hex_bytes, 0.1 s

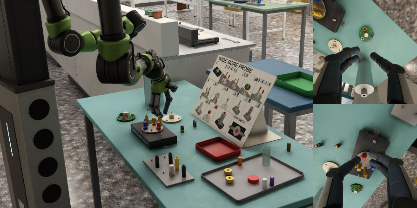R -8 625 1609, 0 100 0, -65 0 -76, 19, tips 0 -19 146, 12 18 147, -12 18 146. L -162 523 1877, 0 100 0, -80 0 60, 25, tips 0 22 146, 12 -20 147, -12 -20 147. Base. Camera 1511, -2 34 94, 100 5 0

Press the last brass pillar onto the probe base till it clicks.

8D38878038038188E1D89800800800800800800800800800800800800800800800CDB800800800800800800800800800800800800
